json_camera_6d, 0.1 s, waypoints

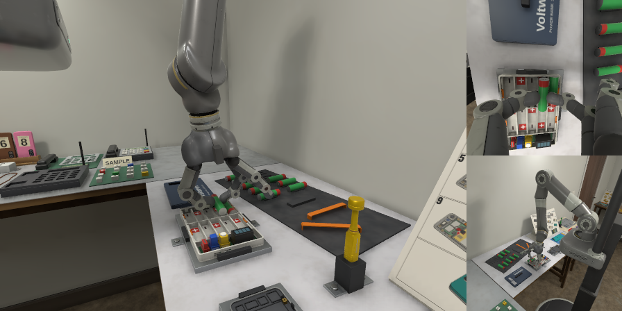R -33 104 548, 11 91 39, 92 -24 30, 10, tips 0 -19 158, 30 111 168, 0 14 161, -30 111 167. Camera 270, -3 -97 -24
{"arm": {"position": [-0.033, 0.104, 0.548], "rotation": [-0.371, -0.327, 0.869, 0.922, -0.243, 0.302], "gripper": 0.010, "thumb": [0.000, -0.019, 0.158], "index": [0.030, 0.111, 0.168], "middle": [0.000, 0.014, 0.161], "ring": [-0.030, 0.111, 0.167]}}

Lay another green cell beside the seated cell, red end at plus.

{"arm": {"position": [-0.031, 0.109, 0.547], "rotation": [-0.372, -0.296, 0.880, 0.920, -0.247, 0.306], "gripper": 0.000, "thumb": [0.000, -0.016, 0.157], "index": [0.030, 0.116, 0.163], "middle": [0.000, 0.011, 0.159], "ring": [-0.030, 0.110, 0.167]}}
